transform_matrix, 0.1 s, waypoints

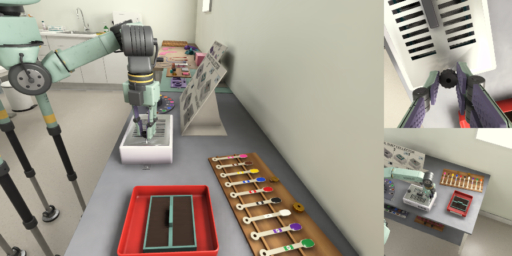R 657 -121 115, 0 -1 -100, 99 -11 0, 23. Base. Camera 828 -601 415, -5 86 -50, 99 9 5
matrix: 0.113 0.994 0.004 0.657 0.994 -0.112 -0.005 -0.121 -0.005 0.005 -1.000 0.115; gripper: 0.023
base: 0.000 0.000 0.000

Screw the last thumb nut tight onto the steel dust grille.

matrix: 0.113 0.994 0.004 0.657 0.994 -0.113 -0.005 -0.121 -0.005 0.005 -1.000 0.103; gripper: 0.014
